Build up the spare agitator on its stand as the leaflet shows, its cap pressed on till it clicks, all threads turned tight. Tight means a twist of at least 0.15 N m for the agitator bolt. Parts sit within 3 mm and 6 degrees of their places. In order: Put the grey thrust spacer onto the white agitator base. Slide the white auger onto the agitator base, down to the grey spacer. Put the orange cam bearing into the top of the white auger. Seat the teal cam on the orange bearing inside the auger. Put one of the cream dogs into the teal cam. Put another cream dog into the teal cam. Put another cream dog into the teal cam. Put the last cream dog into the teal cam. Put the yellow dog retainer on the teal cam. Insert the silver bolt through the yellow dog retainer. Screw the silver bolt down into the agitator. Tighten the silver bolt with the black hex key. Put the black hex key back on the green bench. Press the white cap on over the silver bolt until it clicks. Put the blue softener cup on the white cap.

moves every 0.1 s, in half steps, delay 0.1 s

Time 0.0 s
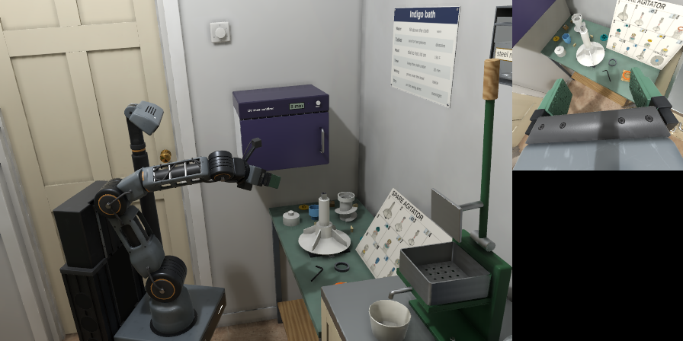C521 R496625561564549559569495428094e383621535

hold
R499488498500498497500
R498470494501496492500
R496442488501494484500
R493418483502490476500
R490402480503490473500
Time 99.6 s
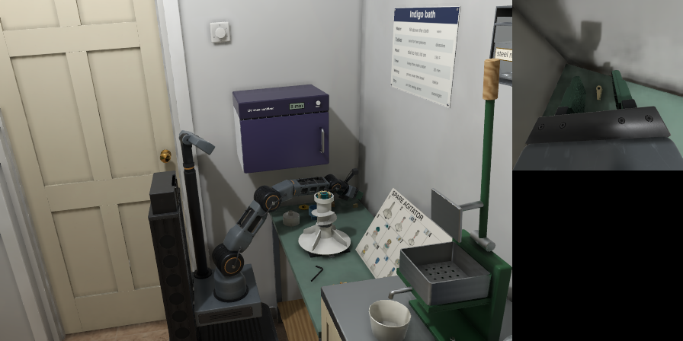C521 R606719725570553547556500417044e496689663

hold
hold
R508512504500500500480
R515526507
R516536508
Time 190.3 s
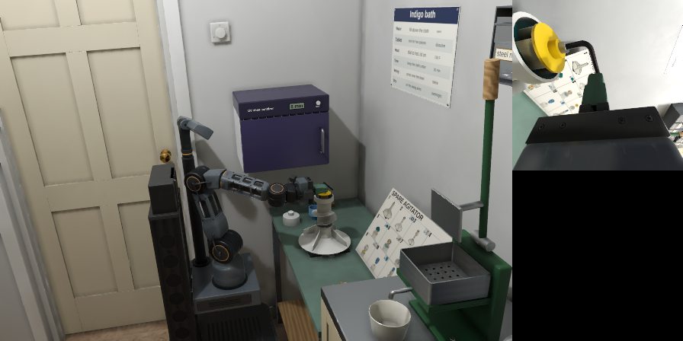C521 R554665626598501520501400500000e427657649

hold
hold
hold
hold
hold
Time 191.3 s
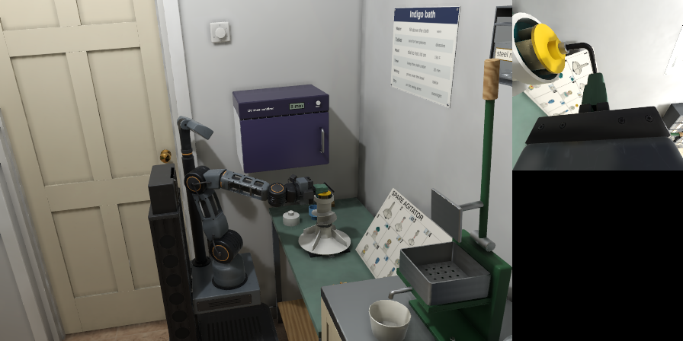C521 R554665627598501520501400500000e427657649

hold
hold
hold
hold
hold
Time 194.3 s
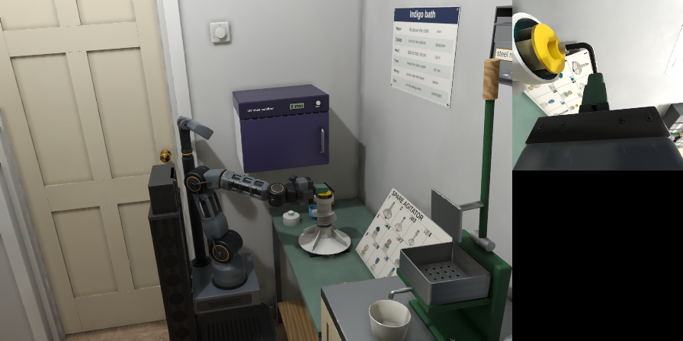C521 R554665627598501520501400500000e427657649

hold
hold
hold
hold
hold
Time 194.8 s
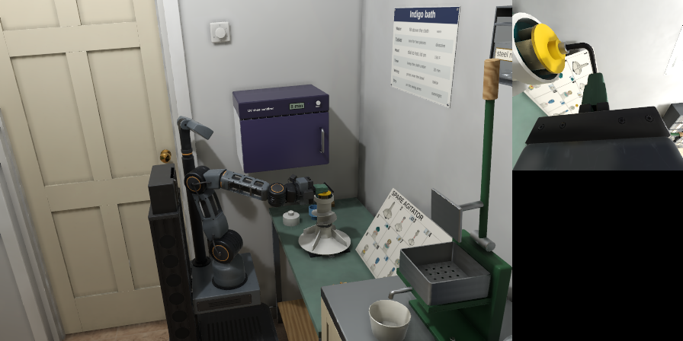C521 R554665627598501520501400500000e427657649

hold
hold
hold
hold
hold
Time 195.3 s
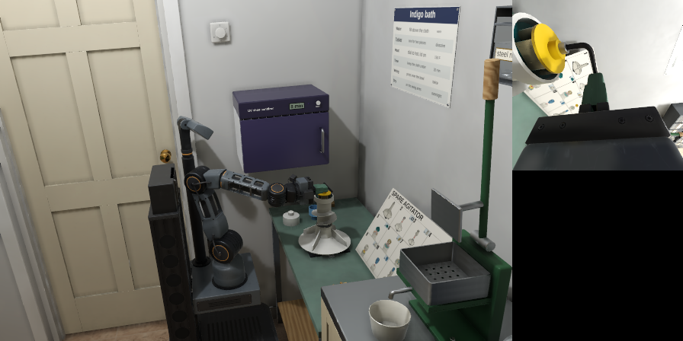C521 R554665627598501520501400500000e427657649

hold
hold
R499500498500500500526
hold
hold
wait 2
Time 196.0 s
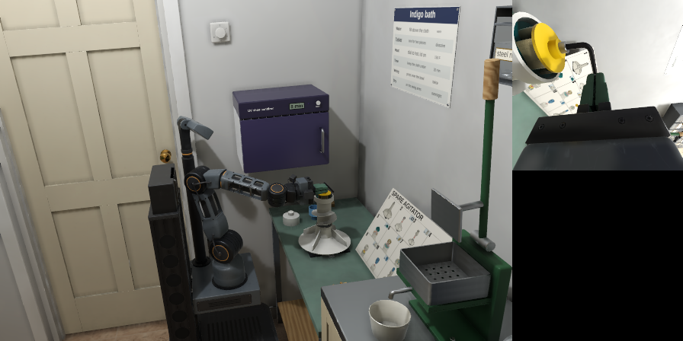C521 R554665626598501520501400500005e427657649

hold
hold
hold
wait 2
R512500496
R521502492500498500500
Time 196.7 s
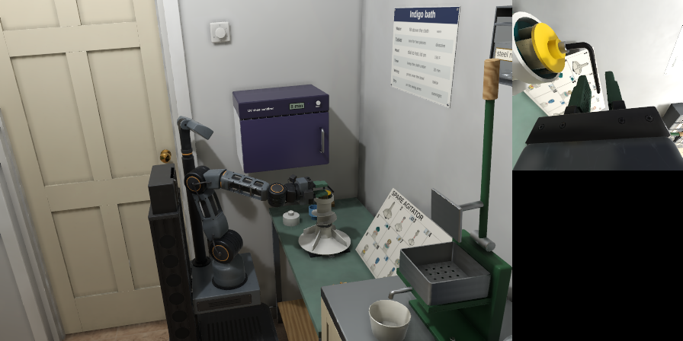C521 R554665626598501520501400500026e427657649

R526502491500496500500
R521500492500496500500
hold
R504500499
R500498500
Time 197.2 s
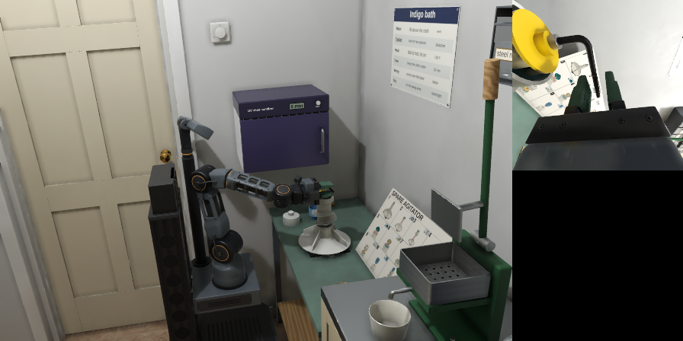C521 R559665625598501522501400500026e433655646

hold
R500500500
R500500500
R500500500500500500474
hold
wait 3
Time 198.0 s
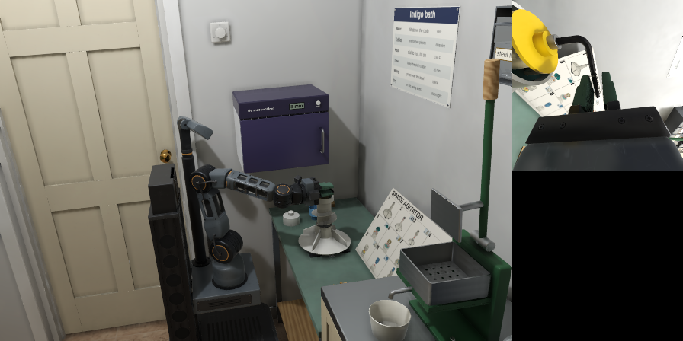C521 R559665625598501522501400500013e433655646

hold
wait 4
R502498499
R502498499498502501500
R498498497498508501500
R493498497500516500500
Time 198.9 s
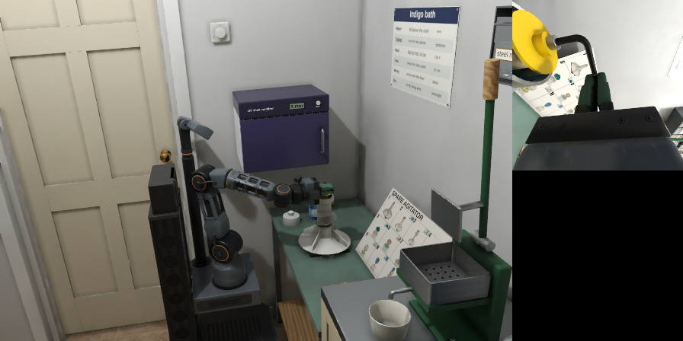C521 R559665625598501522501400501005e433655646

R490498497500520500500
R490498497500518500500
R493500497500512500500
hold
hold
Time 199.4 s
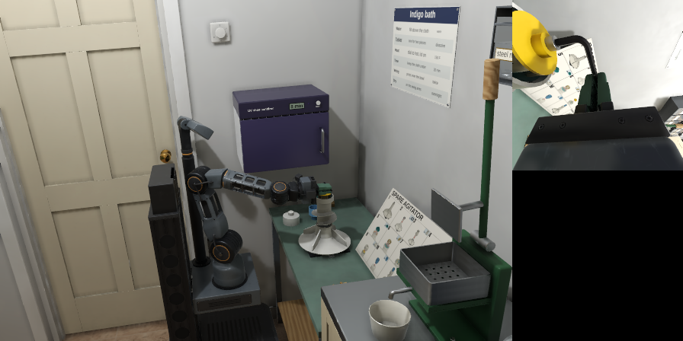C521 R557665624600502509502400501005e428656647

R492498496500510500500
R488498497500516500500
R488498497500514500500
hold
hold
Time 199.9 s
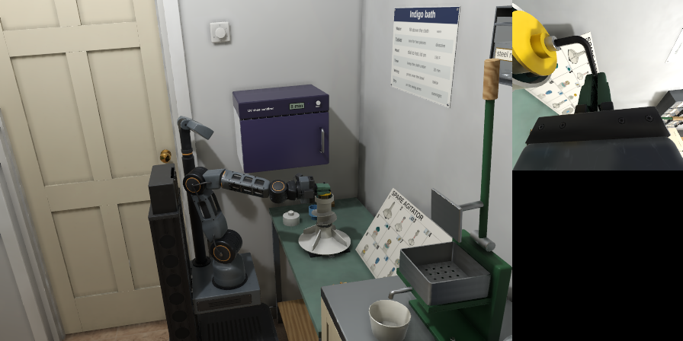C521 R556665624600502502502400501005e426657647

R493498497500506500500
R490498497500512500500
R488498497502514499500
R488498497500512500500
R489498498500508500500
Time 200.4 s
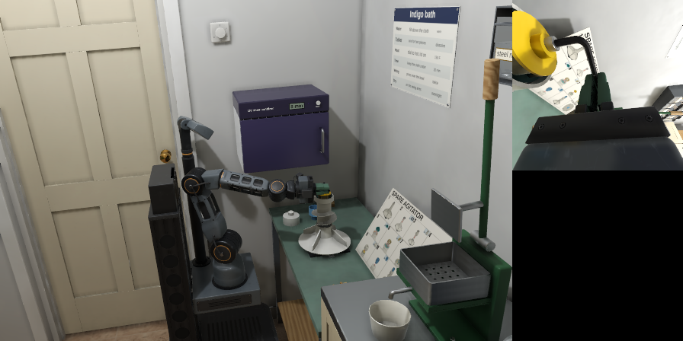C521 R555666624600502496502400500005e424657646

hold
hold
hold
R499498498500500500500
R504498499501496502500
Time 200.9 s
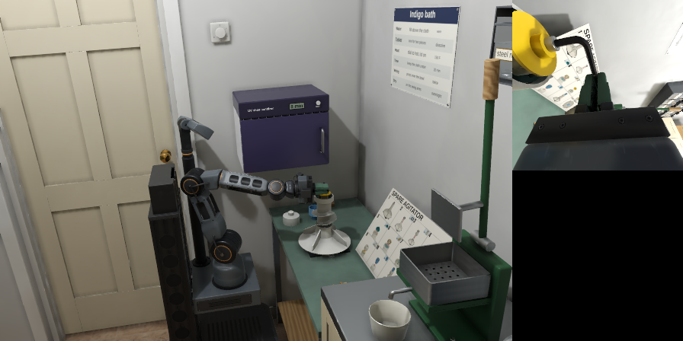C521 R555666624600503493503400500005e423658646

hold
R502498499
hold
hold
R502498499500500500516
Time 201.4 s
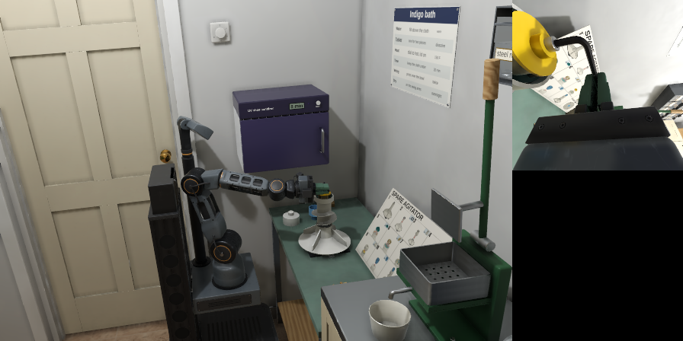C521 R555666624600503495503400500005e424657646

hold
hold
hold
hold
R500500500
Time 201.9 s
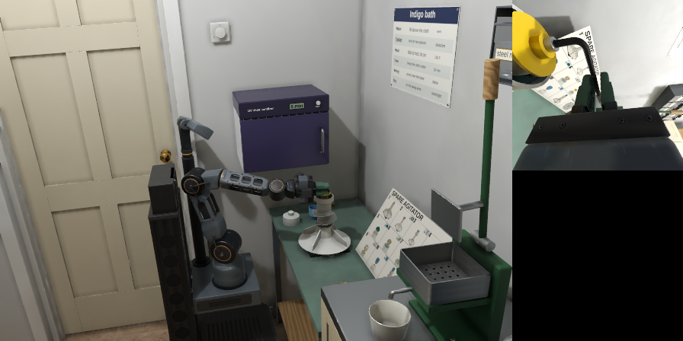C521 R556665624600503496503400500017e424657646

hold
R499500498
hold
hold
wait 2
R501500502502498499500
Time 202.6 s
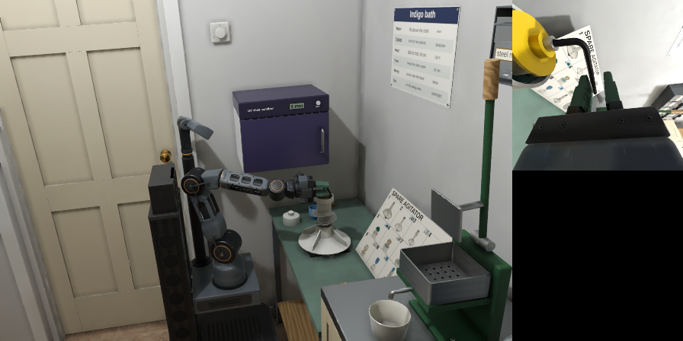C521 R555665624600503495503400500021e424657646

R503500500502494499500
R503500500500490500500
R503500500499490498500
R501500502499490498500
R501500502500492500500
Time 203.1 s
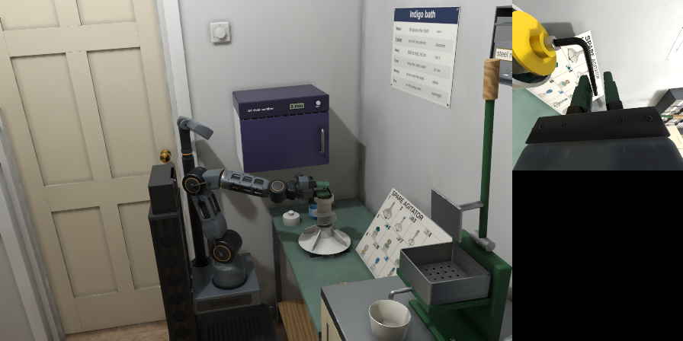C521 R556665624600502502502400500021e425657646

R501500502500492500500
R503500500500490500500
R503500500500490500500
R501502502500490500500
R501500502502490499500
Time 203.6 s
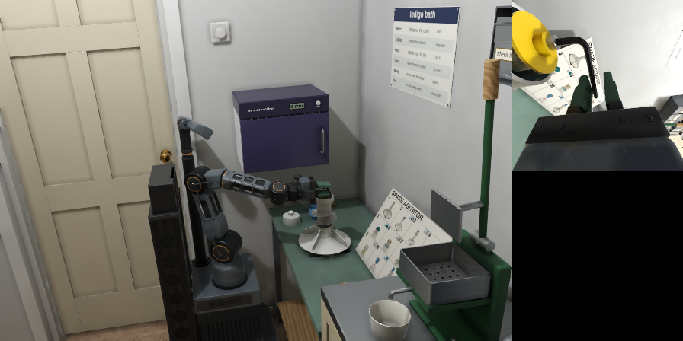C521 R556665624599502510502400500021e428656647

R503500500502490499500
R503500500500492500500
R502500499500494500500
R500500500499496498500
hold
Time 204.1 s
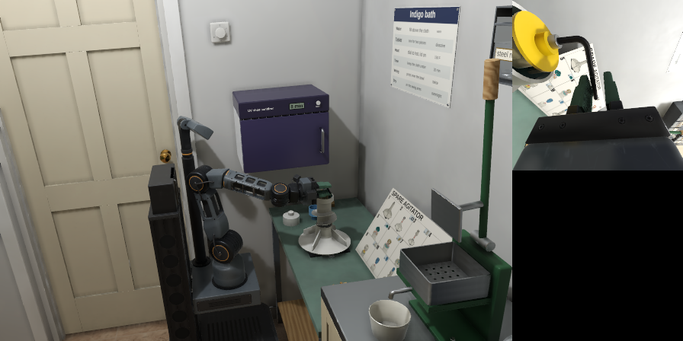C521 R557665624598501517501400500021e430656647

hold
hold
hold
R500498500500500500478
hold
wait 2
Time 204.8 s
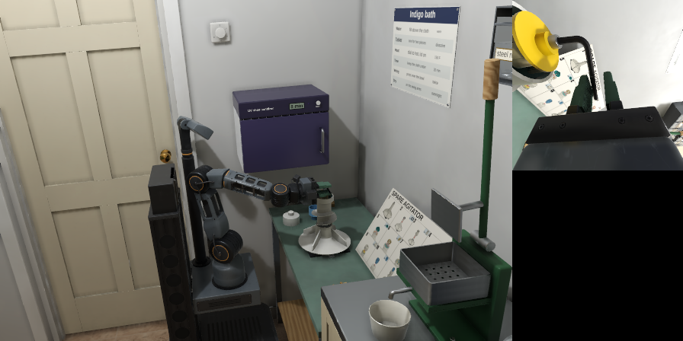C521 R557665624598501518501400500021e430656647

hold
hold
hold
hold
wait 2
R496500498500506500500
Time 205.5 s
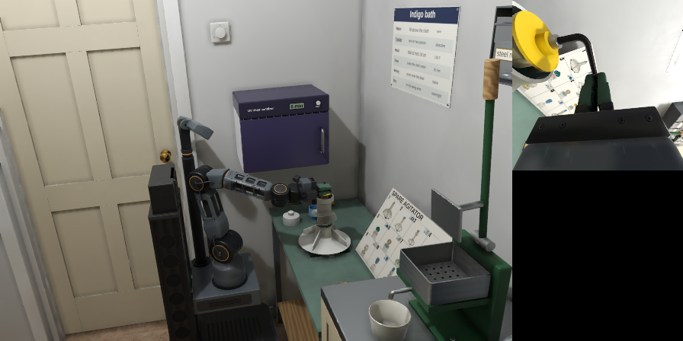C521 R557665624598501518501400500005e430656647

R493498497500514500500
R492498499500518500500
R492500499500516500500
R492500499500516500500
R489500498501518502500
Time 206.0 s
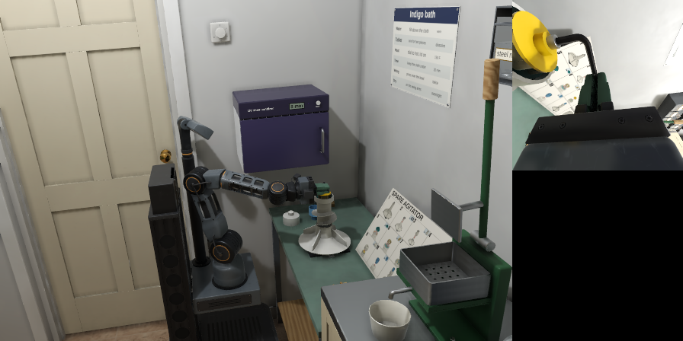C521 R555665624600501507501400500006e426657648

R486500498500520500500
R484500499500518500500
R487502499501510502500
R492502499501504502500
hold
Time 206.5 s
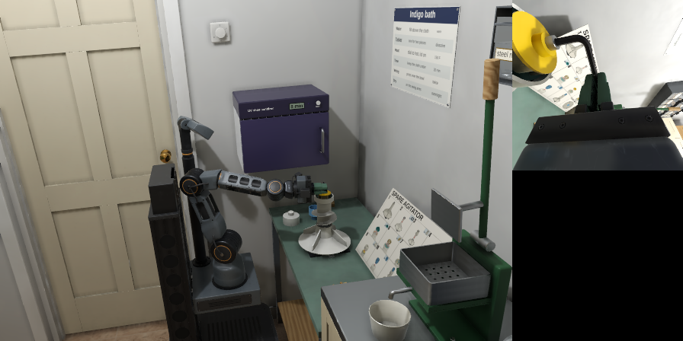C521 R554665624600502494502400500005e422658646

hold
R503498500500492500500
R510498500500484500500
R509498499500486500500
R504500499
hold
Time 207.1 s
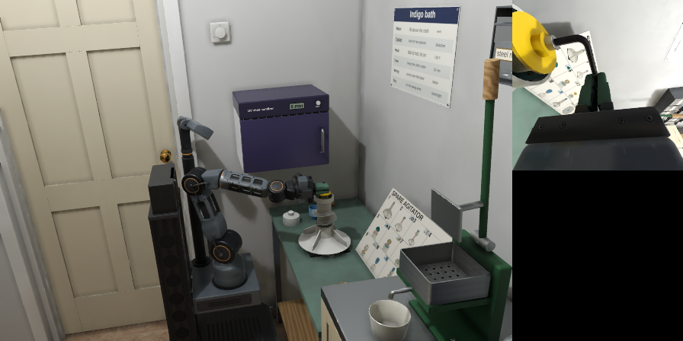C521 R555665624600502502502400500005e425657647

hold
hold
R502496499
R502494499
R500490500
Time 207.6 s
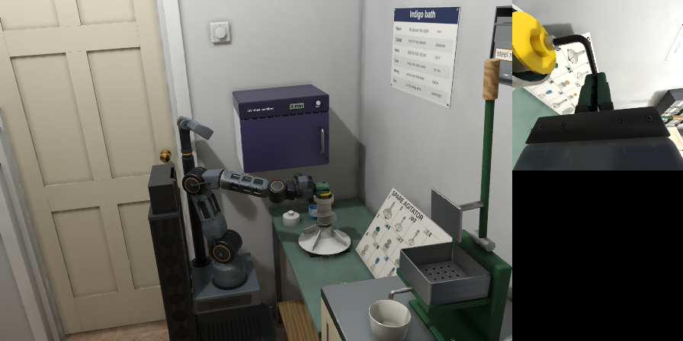C521 R555665624600502503502400500005e425657647

R500486500
R500486500
R500492500
R500496500
hold
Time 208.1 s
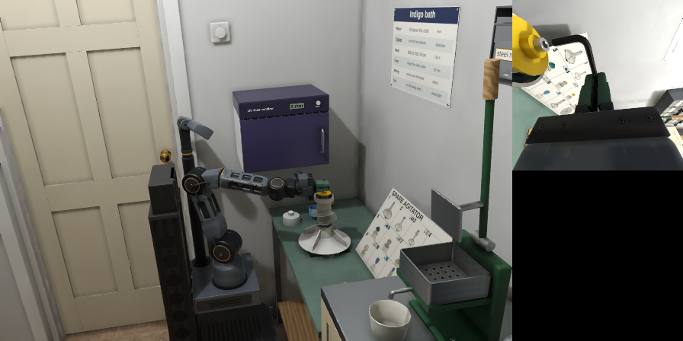C521 R555662624600501502501400500005e425657647

hold
R502492499
R502486496500500503500
R508488484502500506500
R515500469505502511500
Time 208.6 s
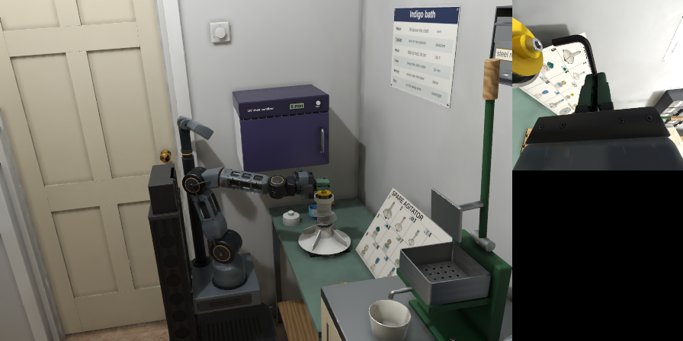C521 R556660623600503502503400500005e425657647

R522526452508504519500
R525550440510506525500
R524566441512504531500
R515574449515500534500
R506574461516498535500
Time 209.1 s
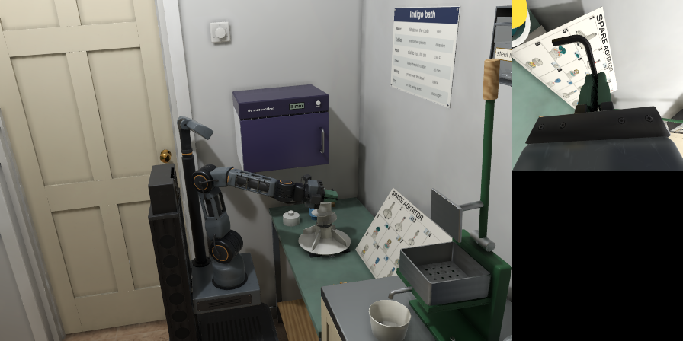C521 R561670610597523501523403491005e435654646

R499574468517498537500
R496570474517500537500
R491570474516500535500
R488566477514502537500
R484564477513504538500
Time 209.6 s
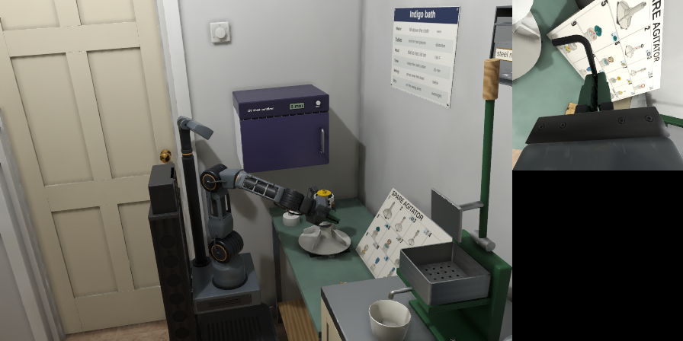C521 R561689603585552508552418478005e445653642

R482562478511506536500
R481560477511506536500
R478558476510508537500
R475554476507510537500
R474552477506512535500
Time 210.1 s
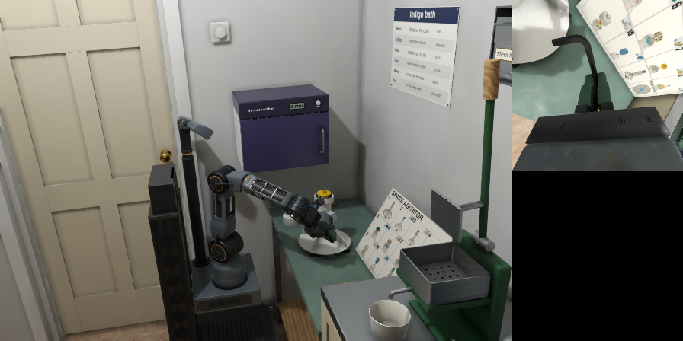C521 R555705597564576510575442467005e453653637

R474550477504512536500
R471550477504512536500
R470546475501514536500
R468544476500514537500
R466542477499514536500
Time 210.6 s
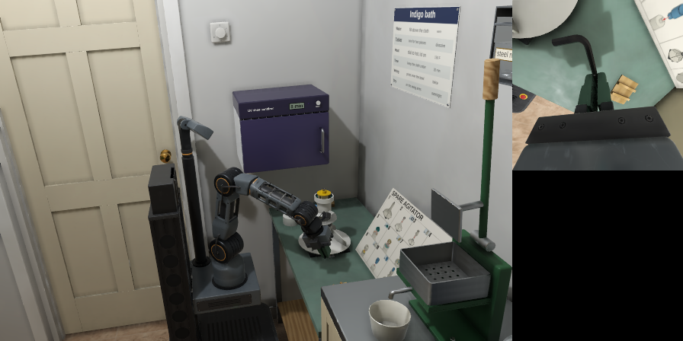C521 R548718590537593507585470456005e460654632

R466538477497516534500
R466536477496516535500
R466538477495516534500
R470538479492514530500
R477538485494510522500
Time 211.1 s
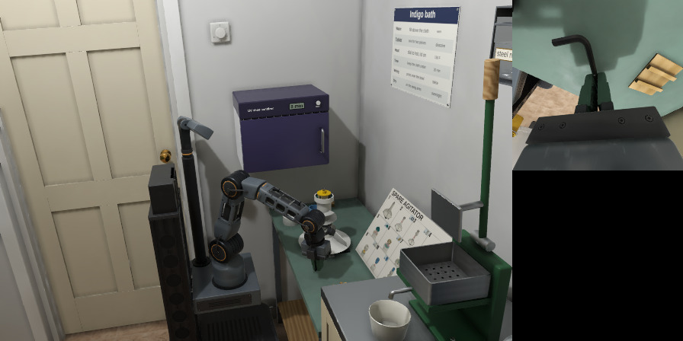C521 R539728585507600501583495445005e467656628

R487534492498506514500
R494520495
R499508498
hold
R501500502498500501500
